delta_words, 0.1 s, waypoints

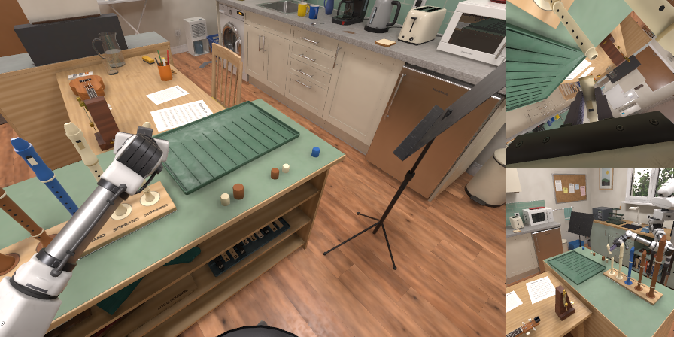R -291 405 531, -36 46 81, -91 -38 -19, 20. Base. Camera 645, 0 69 73, 100 0 0

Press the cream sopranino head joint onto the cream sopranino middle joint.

R left 19 up 15 near 32 tipaway 12 ccw 7 tipright 13 close 20 B500500500
